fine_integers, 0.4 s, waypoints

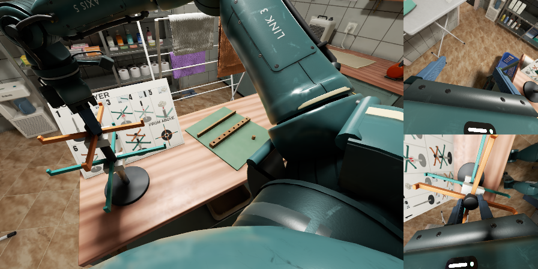R 499 -76 291, 1 -1 -100, -100 -5 -1, 32. L 374 444 328, 76 14 -63, 18 -98 0, 110. Base. Head -43 44. Camera 88 -57 553, 53 -50 -69, -69 -73 0
49904,-7568,29083,22801,-21592,144,3216,37399,44403,32794,-27587,-2421,-13054,11000,0,0,0,-7591,7599

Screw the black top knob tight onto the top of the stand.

49764,-7421,28177,17967,-25791,84,2253,37486,44449,32731,-27597,-2424,-13041,11000,12,8,3,-7587,7599
